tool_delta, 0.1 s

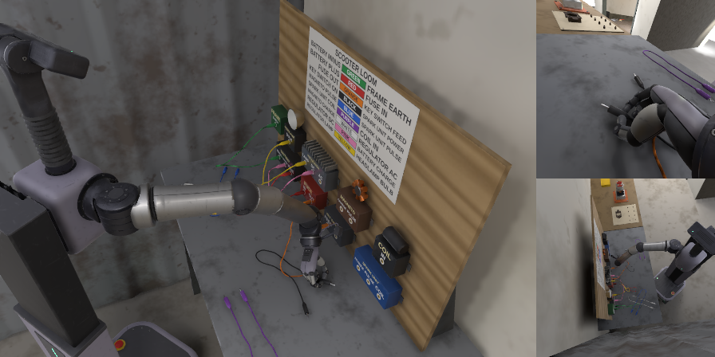R 160 1053 764, 50 84 -24, -56 10 -82, 1, tips 14 29 90, 15 47 92, 5 37 58, -8 34 52. Base. Camera 1062, 0 65 76, 100 0 0

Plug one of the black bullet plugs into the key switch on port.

R509501452506498487499t501506497i501493496m500500497r500500498 B500500500
